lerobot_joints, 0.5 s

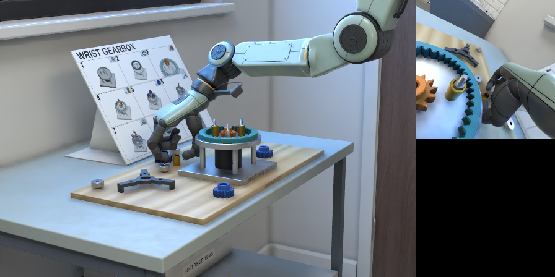R joints -3 15 70 37 -65 -66, 610 150 22, 3 5 -100, 52 85 6, 17, tips 22 31 129, 23 81 131, 8 53 90, -13 48 80. Torso joints 780. Camera -422 1288 451, 62 -75 -24, -78 -63 -2
{"j1.pos": -2.7, "j2.pos": 14.8, "j3.pos": 70.1, "j4.pos": 36.7, "j5.pos": -64.8, "j6.pos": -66.2, "grip.pos": 14, "thumb_x.pos": 22.5, "thumb_y.pos": 31.1, "thumb_z.pos": 128.7, "index_x.pos": 23.4, "index_y.pos": 81.2, "index_z.pos": 130.9, "middle_x.pos": 8.3, "middle_y.pos": 52.5, "middle_z.pos": 89.7, "ring_x.pos": -13.2, "ring_y.pos": 48.3, "ring_z.pos": 79.7, "t1.pos": 780.0}

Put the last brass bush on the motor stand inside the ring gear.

{"j1.pos": -2.7, "j2.pos": 14.7, "j3.pos": 70.2, "j4.pos": 36.6, "j5.pos": -64.7, "j6.pos": -66.2, "grip.pos": 8, "thumb_x.pos": 22.5, "thumb_y.pos": 36.1, "thumb_z.pos": 128.7, "index_x.pos": 23.9, "index_y.pos": 74.3, "index_z.pos": 130.9, "middle_x.pos": 8.3, "middle_y.pos": 52.5, "middle_z.pos": 89.9, "ring_x.pos": -13.3, "ring_y.pos": 48.6, "ring_z.pos": 79.3, "t1.pos": 780.0}
